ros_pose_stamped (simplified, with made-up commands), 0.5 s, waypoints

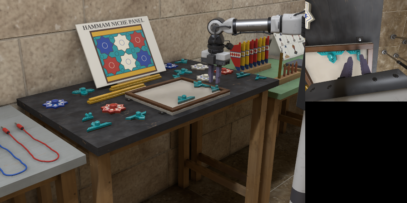R 800 42 60, 0 0 -100, -85 -53 0, 22. Base. Camera -509 761 504, 89 -30 -34, -33 -94 -2
pose: {position: {x: 0.8004, y: 0.0420, z: 0.0604}, orientation: {x: -0.874, y: 0.486, z: 0.000, w: 0.003}}
gripper: {position: 0.0216}
base: {forward: 0.0000, left: 0.0000, turn_left: 0.000}

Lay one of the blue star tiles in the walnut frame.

pose: {position: {x: 0.8387, y: 0.1583, z: 0.0725}, orientation: {x: -0.855, y: 0.518, z: 0.000, w: 0.001}}
gripper: {position: 0.0419}
